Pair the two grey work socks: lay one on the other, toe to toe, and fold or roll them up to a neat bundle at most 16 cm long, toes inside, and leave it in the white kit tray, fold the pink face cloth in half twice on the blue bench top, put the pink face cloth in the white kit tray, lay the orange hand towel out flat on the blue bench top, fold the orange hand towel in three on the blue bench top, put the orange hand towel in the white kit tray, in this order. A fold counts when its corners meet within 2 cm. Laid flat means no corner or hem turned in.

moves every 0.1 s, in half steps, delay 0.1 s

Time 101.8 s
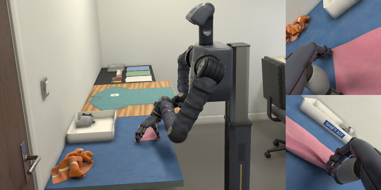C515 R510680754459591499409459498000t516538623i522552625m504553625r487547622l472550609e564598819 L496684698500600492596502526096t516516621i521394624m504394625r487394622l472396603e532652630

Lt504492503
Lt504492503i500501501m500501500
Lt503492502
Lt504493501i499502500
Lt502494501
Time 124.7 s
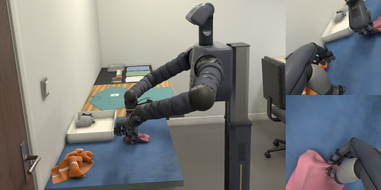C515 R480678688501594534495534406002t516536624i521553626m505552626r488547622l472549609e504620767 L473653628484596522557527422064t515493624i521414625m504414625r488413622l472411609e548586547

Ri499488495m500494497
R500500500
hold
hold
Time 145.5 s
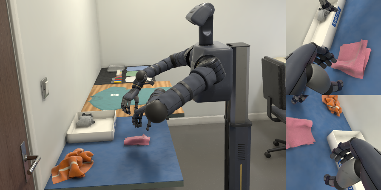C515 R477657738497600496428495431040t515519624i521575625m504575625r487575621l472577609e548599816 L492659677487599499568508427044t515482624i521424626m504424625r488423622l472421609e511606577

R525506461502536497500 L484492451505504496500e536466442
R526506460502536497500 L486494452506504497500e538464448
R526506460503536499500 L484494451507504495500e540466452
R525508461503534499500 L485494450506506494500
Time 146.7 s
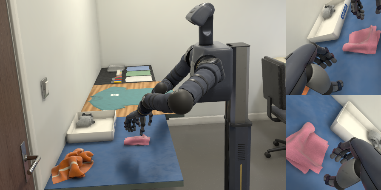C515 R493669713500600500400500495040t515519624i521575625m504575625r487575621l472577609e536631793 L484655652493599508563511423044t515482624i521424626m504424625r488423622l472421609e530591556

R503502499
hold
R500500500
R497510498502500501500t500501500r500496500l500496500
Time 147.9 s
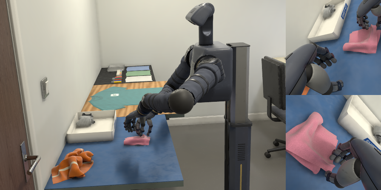C515 R492683711498600504400498498026t515529623i521569625m504570625r487571621l472573609e538637789 L484655652493599508563511423044t515482624i521424626m504424625r488423622l472421609e530591556

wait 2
Ri500501500
hold
R500502500
Ri500501500
hold
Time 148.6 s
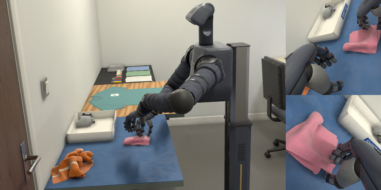C515 R492683711498600504400498498032t515524624i521570625m504570626r487571621l472573609e538637789 L484655652493599508563511423044t515482624i521424626m504424625r488423622l472421609e530591556

hold
Rt500505500i500496500m500494499r500495500l500495500
Ri500495500
Rm500494500l500495500
Rt500504500i500495500m500495500r500495500l501495500
Rt500504500i500495500m500496500l501495500
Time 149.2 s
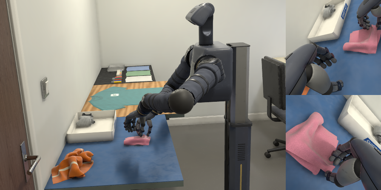C515 R492683711498600504400498498021t515529624i521565625m504563625r487566621l472567609e538637789 L484655652493599508563511423044t515482624i521424625m504424625r488423622l472421609e530591556

Ri500495500m500495500r500495500l500495500
Rt500504500i500495500m500495500r500495500l500495500
Rt500504500i500495500m500495500r500495500l500496500
Rt500504500i500495500m500495500r500495500l500495500
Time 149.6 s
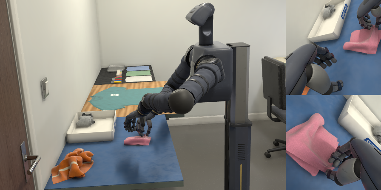C515 R492683711498600504400498498010t515533624i521560626m504557625r487559621l472561609e538637789 L484655652493599508563511423044t515482624i521424626m504424625r488423622l472421609e530591556

Rt500504500i500494500m500495500r500495500l500495500
Rt500504500i500494500m500495500r500495500l500495500
Rt500505500i500493500m500495500r500495500l500495500
Rt500505500i500493499m500495500r500495500l500495500
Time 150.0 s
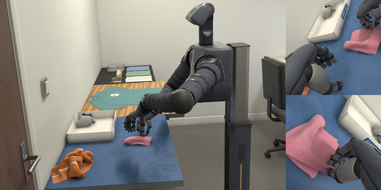C515 R492683711498600504400498498001t515537625i521554626m504552626r487553622l472555609e538637789 L484655652493599508563511423044t515482624i521424625m504424625r488423622l472421609e530591556

Rt500506500i500493498m500495500r500495500l500495500
Rt500507499r500495500l500496500
Rt500507498m500497498
Rt501513495i499491497m500495497
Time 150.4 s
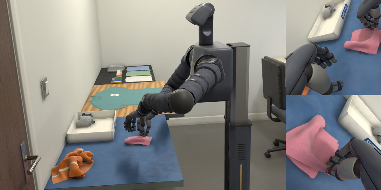C515 R492683711498600504400498498000t515538626i522552626m504550627r487548622l472550609e538637789 L484655652493599508563511423044t515482624i521424626m504424625r488423622l472421609e530591556

Rt502520492i498488495m501493496
Rt502522492i498487495
hold
R499504502
hold
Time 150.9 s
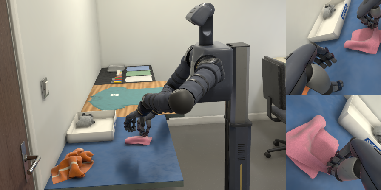C515 R492683711498600504400498497000t514538625i520551626m504549626r487547622l472549609e538637789 L484655652493599508563511423044t515482624i521424626m504424625r488423622l472421609e530591556

hold
hold
hold
R499502502
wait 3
R500504500
hold
hold
R499488497507500500500
R501476494512500500500
R501466491516502500500
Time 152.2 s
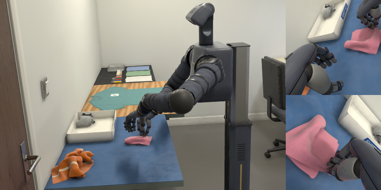C515 R492681711498600507400498498000t514538625i520551626m504549626r487547622l472549609e536637786 L484655652493599508563511423044t515482624i521424626m504424625r488423622l472421609e530591556

R503464488521502500500
R502462480523502500500
R503462471525502501500e462522427
R499464462520500505500e529568403
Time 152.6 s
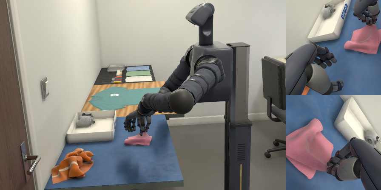C515 R493673708498597523400498499000t514538625i520551626m504549626r487547622l472549609e528641774 L484655652493599508563511423044t515482624i521424626m504424625r488423622l472421609e530591556

R501474478518502501500e609604385
R509484493517506498500e626588384
R509486496517506498500e599554394
R505484491518506501500e562530409
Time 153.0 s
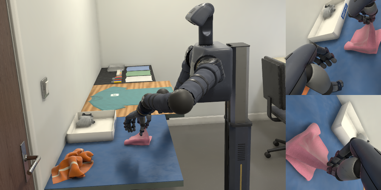C515 R494667704499594535400498501000t514538625i520551626m504549626r487547622l472549609e550659750 L484655652493599508563511423044t515482624i521424625m504424625r488423622l472421609e530591556

R502484489516504500500e536514431
R501490494512502500500e517506463
hold
hold
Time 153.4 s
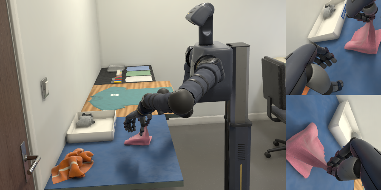C515 R494665702500590544400499503000t514538625i520551626m504549626r487547622l472549609e555660740 L484655652493599508563511423044t515482624i521424625m504424625r488423622l472421609e530591556

hold
hold
hold
hold
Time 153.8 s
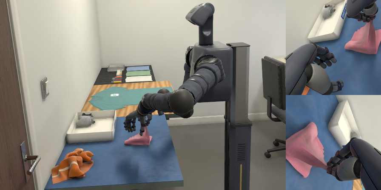C515 R494665703500590544400498503000t514538625i520551626m504549626r487547622l472549609e555660740 L484655652493599508563511423044t515482624i521424625m504424625r488423622l472421609e530591556

hold
hold
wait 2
R501508505493500500500
R502518513483502502500
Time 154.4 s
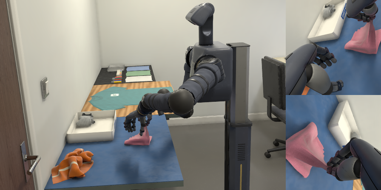C515 R494665703500590543400498503000t514538625i520551626m504549626r487547622l472549609e556661741 L484655652493599508563511423044t515482624i521424626m504424625r488423622l472421609e530591556

R502528520476504502500
R503532523473506503500
R504532521473504503500
R503530515476504502500
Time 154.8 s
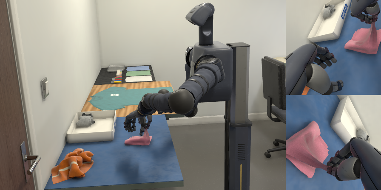C515 R495671706500596526400498507000t514538625i520551626m504549626r487547622l472549609e566661749 L484655652493599508563511423044t515482624i521424626m504424625r488423622l472421609e530591556

R503528511478504501500
R502528508480502502500
R500528507482502503500
R500524507485502503500
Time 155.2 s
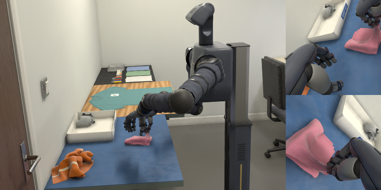C515 R495678708499599510400498509000t514538625i520551626m504549626r487547622l472549609e574660755 L484655652493599508563511423044t515482624i521424626m504424625r488423622l472421609e530591556

R500514504
hold
hold
hold
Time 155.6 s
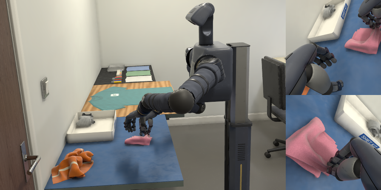C515 R495680708498600505401498510000t514538625i520551626m504549626r487547622l472549609e576660756 L484655652493599508563511423044t515482624i521424626m504424625r488423622l472421609e530591556

R498498499499498506500
R498498499499496513500
R496498500502494520500
R494498499504494525500
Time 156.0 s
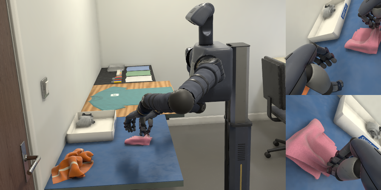C515 R494680708492600505401491508000t514538625i520551626m504549626r487547622l472549609e578659759 L484655652493599508563511423044t515482624i521424625m504424625r488423622l472421609e530591556

R494498499502492529500
R494500499500492528500e520488533
R494500499501494522500
R497500498500496516500
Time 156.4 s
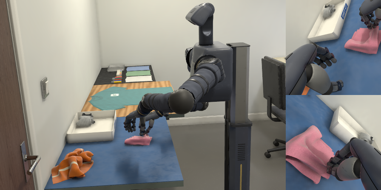C515 R492680708471596506404471502000t514538625i520551626m504549626r487547622l472549609e582657765 L484655652493599508563511423044t515482624i521424626m504424625r488423622l472421609e530591556

R498498499499498509500
hold
hold
hold
Rt502518493i500490496m500496497r500502500l500501500
